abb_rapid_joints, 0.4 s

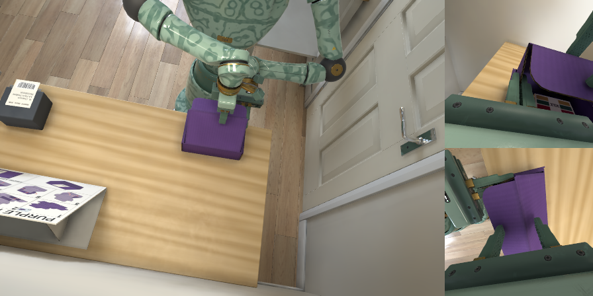R joints 99 2 -93 73 122 -103 10, 511 45 173, 8 2 -100, 100 6 8, 56. L joints 51 34 -87 119 2 -107 127, 507 122 109, 98 7 -21, 8 -100 3, 2. Torso joints 339. Base. Camera 966 17 948, -39 5 -92, -16 98 13
T_ROB_R: MoveAbsJ [99.4,1.8,-93.4,73.1,121.8,-102.8,9.8], vmax, fine, tool0;
T_ROB_R: g_MoveTo 56.3;
T_ROB_L: MoveAbsJ [51.2,33.8,-87.1,118.6,2.0,-107.1,127.2], vmax, fine, tool0;
T_ROB_L: g_MoveTo 2.2;
Set_torso [338.6];
Set_base [0.0,0.0,0.0];

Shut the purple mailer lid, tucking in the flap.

T_ROB_R: MoveAbsJ [99.9,2.3,-93.4,74.6,121.1,-102.5,10.7], vmax, fine, tool0;
T_ROB_R: g_MoveTo 56.2;
T_ROB_L: MoveAbsJ [51.1,33.7,-86.9,118.6,2.4,-107.2,127.2], vmax, fine, tool0;
T_ROB_L: g_MoveTo 0.0;
Set_base [-0.1,0.0,0.0];
